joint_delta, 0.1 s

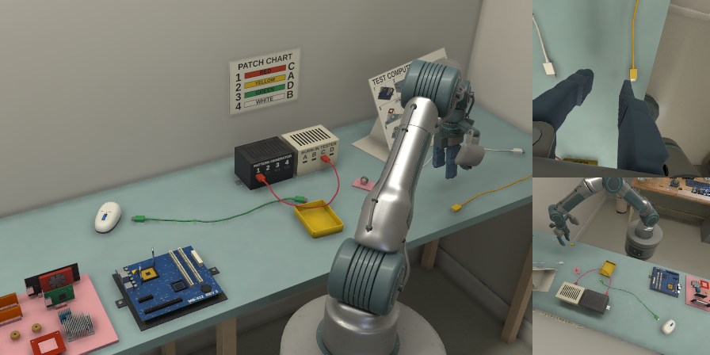R joints 43 43 78 -9 56 -134, 493 -479 929, -4 -13 -99, -100 -8 5, 43. Torso joints 137. Base. Camera -792 472 1909, 79 -25 -56, -29 -96 2

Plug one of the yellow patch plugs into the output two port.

R523553452481540367500 B500500500
